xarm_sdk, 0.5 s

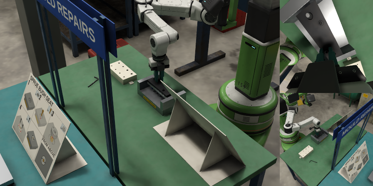R 715 71 963, 0 0 -100, 96 -29 0, 17. Base. Camera 1595 1395 2103, -40 -68 -61, -86 52 -3
arm.set_servo_cartesian([715.1, 71.0, 963.2, -179.8, 0.2, 73.1])
arm.set_gripper_position(158)
base.move(0.0, 0.0, 0.0)

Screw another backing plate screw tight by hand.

arm.set_servo_cartesian([715.3, 71.2, 962.6, -179.7, 0.1, 134.3])
base.move(-0.1, 0.0, 0.0)
